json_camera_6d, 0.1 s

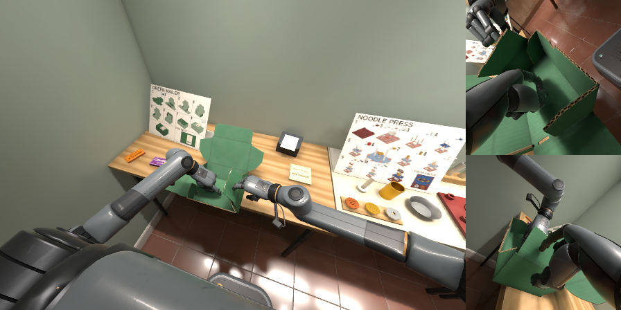R 38 148 623, -36 35 86, -77 -64 -6, 31, tips 17 14 123, 26 79 125, 6 44 75, -13 40 67. L -115 152 728, 0 53 85, -96 -24 15, 0, tips 35 -78 94, 30 -110 120, 6 -40 65, -13 -38 60. Head 18 47. Camera 1454, 0 -68 -73
{"right": {"position": [0.038, 0.148, 0.623], "rotation": [-0.532, 0.682, -0.501, -0.766, -0.640, -0.058], "gripper": 0.031, "thumb": [0.017, 0.014, 0.123], "index": [0.026, 0.079, 0.125], "middle": [0.006, 0.044, 0.075], "ring": [-0.013, 0.040, 0.067]}, "left": {"position": [-0.115, 0.152, 0.728], "rotation": [-0.286, 0.811, -0.511, -0.958, -0.242, 0.153], "gripper": 0.000, "thumb": [0.035, -0.078, 0.094], "index": [0.030, -0.110, 0.120], "middle": [0.006, -0.040, 0.065], "ring": [-0.013, -0.038, 0.060]}, "head": [0.312, 0.820]}

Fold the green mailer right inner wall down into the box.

{"right": {"position": [0.035, 0.150, 0.628], "rotation": [-0.531, 0.681, -0.504, -0.770, -0.636, -0.047], "gripper": 0.031, "thumb": [0.017, 0.015, 0.123], "index": [0.026, 0.079, 0.126], "middle": [0.006, 0.044, 0.074], "ring": [-0.013, 0.041, 0.066]}, "left": {"position": [-0.119, 0.159, 0.735], "rotation": [-0.294, 0.806, -0.513, -0.955, -0.271, 0.122], "gripper": 0.000, "thumb": [0.035, -0.078, 0.094], "index": [0.029, -0.102, 0.123], "middle": [0.006, -0.041, 0.065], "ring": [-0.013, -0.038, 0.060]}, "head": [0.312, 0.820]}
